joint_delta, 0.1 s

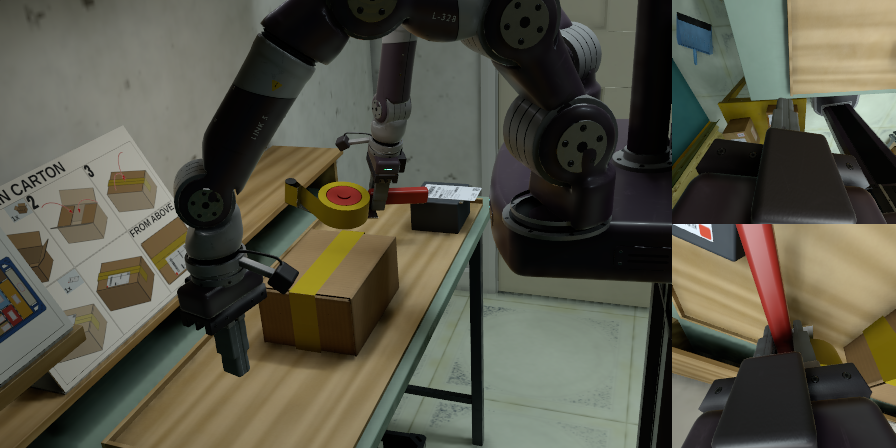R joints 26 37 36 94 21 -3 109, 429 -373 116, 23 -14 -96, -38 90 -22, 26. L joints 27 25 37 80 0 38 -48, 431 380 223, -1 0 -100, -36 -93 1, 0. Torso joints 789. Base. Camera 69 1061 740, 28 -87 -41, -96 -26 -9

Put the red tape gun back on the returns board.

R529609330576540543561490 L500501500499500500500500 B500500500
